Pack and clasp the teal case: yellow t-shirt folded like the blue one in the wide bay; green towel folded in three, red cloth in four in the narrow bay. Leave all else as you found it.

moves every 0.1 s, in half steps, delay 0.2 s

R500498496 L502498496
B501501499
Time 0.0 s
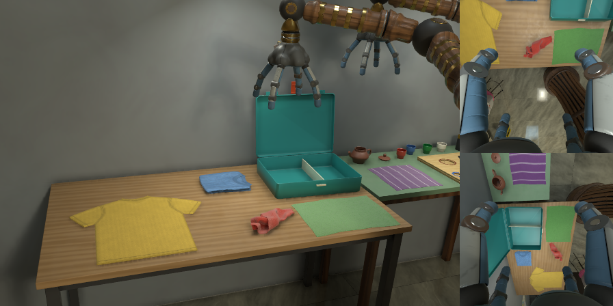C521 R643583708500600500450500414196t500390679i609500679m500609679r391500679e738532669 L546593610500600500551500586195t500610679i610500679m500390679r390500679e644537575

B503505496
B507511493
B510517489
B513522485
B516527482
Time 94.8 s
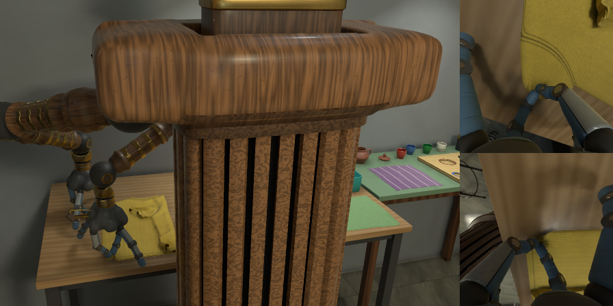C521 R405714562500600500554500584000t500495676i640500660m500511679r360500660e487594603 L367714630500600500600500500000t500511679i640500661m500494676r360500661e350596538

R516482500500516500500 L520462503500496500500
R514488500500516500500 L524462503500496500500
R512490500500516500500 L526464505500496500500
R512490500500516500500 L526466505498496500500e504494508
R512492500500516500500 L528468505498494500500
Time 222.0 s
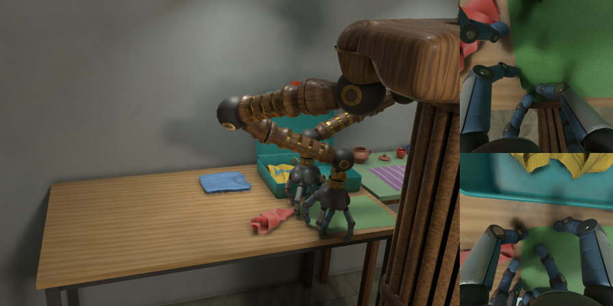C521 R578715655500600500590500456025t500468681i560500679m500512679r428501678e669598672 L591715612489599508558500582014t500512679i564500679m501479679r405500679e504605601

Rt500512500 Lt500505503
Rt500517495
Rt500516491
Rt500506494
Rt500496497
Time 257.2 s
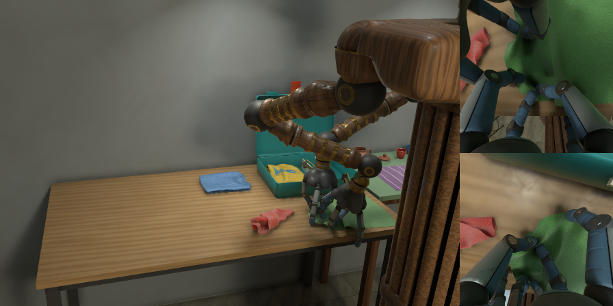C521 R590715649496600501595504469004t500488679i590500679m500512679r384500676e681597675 L601715618471593521566504575004t500512678i545500679m500489680r387500677e527612618

Lt500500501m500497499
Lm499493501
Lt500501501m499495500
Lt500502502m499500500
Lt500503502m500503500
Lt500505503
Lt500506503
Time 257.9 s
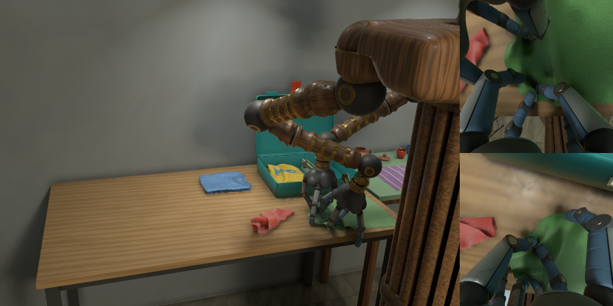C521 R590715649496600501595504469004t500488679i590500679m500512679r384500676e681597675 L602715618471593522566503575006t500511679i545500679m500485679r387500677e527612618

Lt500507503
Lt500495498m500509495
Lt500490495m500509495
Lt500484492
Lt500483491
Lt500488493
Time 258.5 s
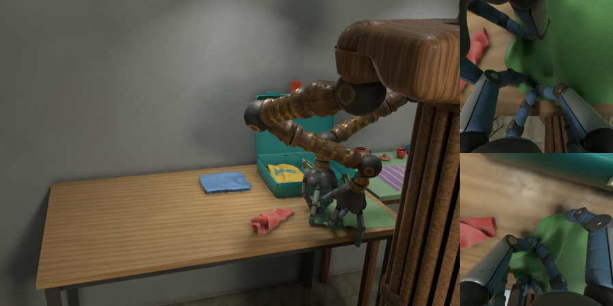C521 R590715649496600501595504469004t500488679i590500679m500512679r384500676e681597675 L601715618471593522566503575000t500509678i545500679m500491677r387500677e527612618

Lt500499499
Lt500502501
Lt500502500
Lt500499498
Lt500497497
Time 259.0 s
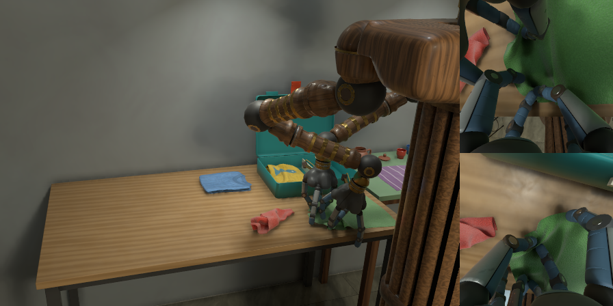C521 R590715649496600501595504469004t500488679i590500679m500512679r384500676e681597675 L601715618471593521566503575000t500505677i545500679m500490678r387500677e527612618

Lt500496497
Lt500496497
hold
Rt500509496m500493497
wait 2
R502500498500500500500
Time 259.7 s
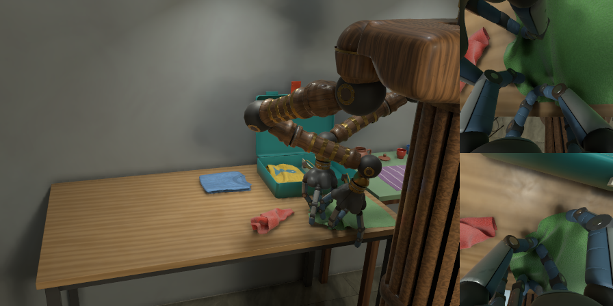C521 R590715649496600501595504469000t500491678i590500679m500510678r384500676e681597675 L601715618471593521566503575000t500506676i545500679m500491677r387500677e527612618

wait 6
Lt500502500m500493501
hold
Lm500493501
Lm500493501
Lm500493500
Lm500493500
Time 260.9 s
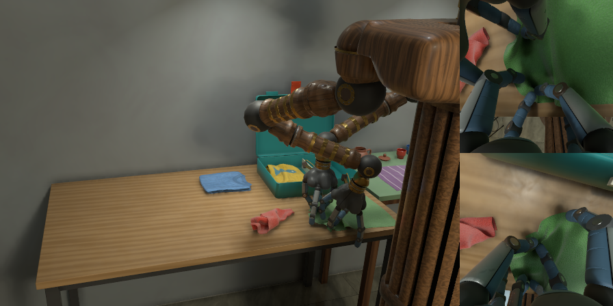C521 R590715649496600501595504469000t500491678i590500679m500510678r384500676e681597675 L601715618471593521566503575003t500508676i545500679m500485678r387500677e527612618

Lm500493500
Lt500501500m500493500
Lt500501501m500493500
Lt500502502m500493500
Lt500504503m500493499
